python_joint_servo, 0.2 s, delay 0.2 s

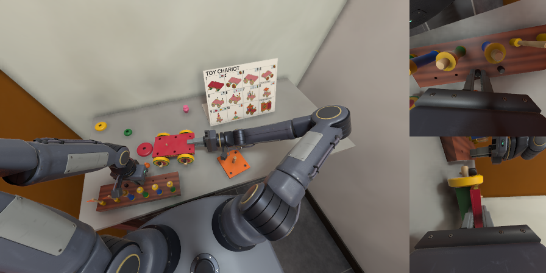R joints 57 59 44 120 49 33 -62, 414 -68 76, 25 96 -14, 4 14 99, 17. L joints -26 22 -19 132 -24 33 9, 318 177 42, -2 1 -100, 34 94 0, 13. Torso joints 487. Base. Camera 41 -22 669, 54 -17 -82, -29 -96 0
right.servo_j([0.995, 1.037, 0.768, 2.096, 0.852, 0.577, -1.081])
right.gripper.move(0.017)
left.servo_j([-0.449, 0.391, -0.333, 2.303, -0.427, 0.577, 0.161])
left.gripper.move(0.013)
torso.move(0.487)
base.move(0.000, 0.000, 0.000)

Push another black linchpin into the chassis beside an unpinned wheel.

right.servo_j([1.001, 1.047, 0.771, 2.093, 0.852, 0.587, -1.087])
right.gripper.move(0.007)
left.servo_j([-0.486, 0.276, -0.310, 2.266, -0.401, 0.737, 0.152])
left.gripper.move(0.000)
base.move(0.000, 0.000, -0.001)
